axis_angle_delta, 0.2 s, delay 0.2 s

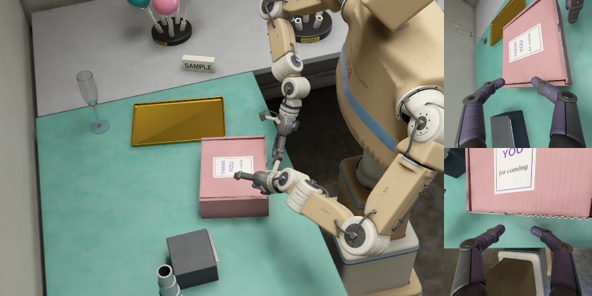R 284 -149 102, 37 35 -86, -17 -89 -43, 45, tips 0 -31 146, 0 30 146. L 401 -18 170, 41 -66 -63, -75 14 -64, 45, tips 0 31 146, 0 -31 146. Base. Camera 598 1168 1628, -8 -67 -73, -98 19 -7

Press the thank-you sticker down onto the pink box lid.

right position: 4.5 1.0 3.8; rotation: -0.42 -0.38 0.83 4.5; gripper: 3.4; thumb: 0.0 0.7 0.0; index: 0.0 -0.6 0.0
left position: 3.7 -3.1 -1.9; rotation: 0.57 0.78 0.27 8.3; gripper: 4.5; thumb: 0.0 0.0 0.0; index: 0.0 0.0 0.0
base: 0.0 0.0 0.0
